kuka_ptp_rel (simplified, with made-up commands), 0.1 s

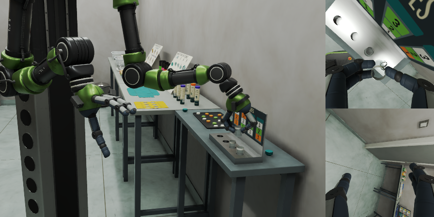R joints 9 -25 141 0 -99 0, 429 -274 230, 83 -13 -54, 53 -8 84, 126, tips 0 -75 146, 12 74 147, -12 74 147. L joints 5 4 99 2 -60 165, 567 276 99, 6 15 -99, 99 -13 4, 17, tips 0 17 128, 12 -17 130, -12 -18 131. Torso joints 768. Base. Camera 894 -847 484, -49 83 -26, 86 51 3

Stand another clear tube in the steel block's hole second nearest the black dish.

R: PTP_REL {A1 -0.01, A2 0.05, A3 -0.04, A4 -0.01, A5 -0.02, A6 0.01}
L: PTP_REL {A1 1.94, A2 -2.48, A3 1.36, A4 0.96, A5 1.78, A6 -0.56}
L: GRIP(2.4)
